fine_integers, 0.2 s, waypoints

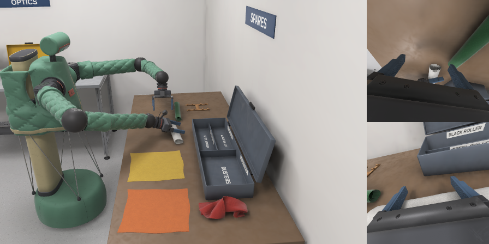R 877 -314 830, 92 18 -34, 19 -98 0, 110. L 764 -99 874, 0 -42 -91, 100 3 -1, 110. Base. Camera 849 -2092 1686, 2 91 -42, 100 -3 -2
87680,-31405,83036,-24730,-2405,-17360,10998,76428,-9866,87449,19523,20129,-4437,10978,0,0,0

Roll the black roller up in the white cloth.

88963,-31139,82748,-24866,-2417,-17144,11000,76425,-9862,87463,19519,20122,-4435,10978,1,1,0
